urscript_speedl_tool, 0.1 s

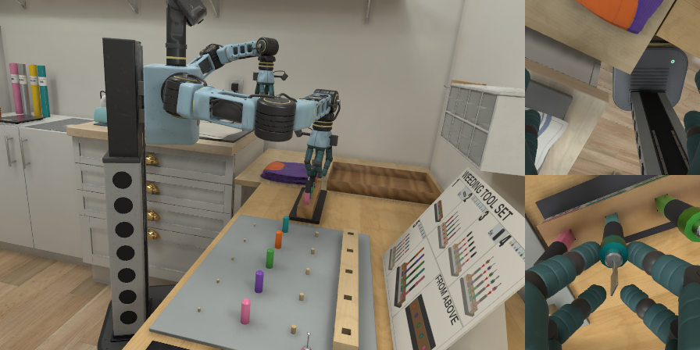R 194 322 1121, 0 100 0, 55 1 84, 15, tips 19 -15 132, 19 17 132, -19 14 131, -19 -13 131. L 15 168 1510, 0 100 0, 21 0 -98, 112, tips 19 66 131, 19 -66 131, -19 -66 131, -19 66 131. Base. Camera 466, 2 29 96, 100 -6 0

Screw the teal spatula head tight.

speedl(in_tool([0.000, -0.037, -0.001, 0.04, 0.01, 1.93]), a=5) # right
rq_move(255) # right
set_thumb([0.000, 0.071, -0.039]) # right
set_index([0.000, -0.111, -0.068]) # right
set_middle([0.000, -0.108, -0.062]) # right
set_ring([0.000, 0.109, -0.067]) # right
speedl(in_tool([0.000, 0.000, 0.000, 0.00, 0.00, 0.00]), a=5) # left
rq_move(0) # left
set_thumb([0.000, 0.000, 0.000]) # left
set_index([0.000, 0.000, 0.000]) # left
set_middle([0.000, 0.000, 0.000]) # left
set_ring([0.000, 0.000, 0.000]) # left
set_base([0.000, 0.000, 0.00])
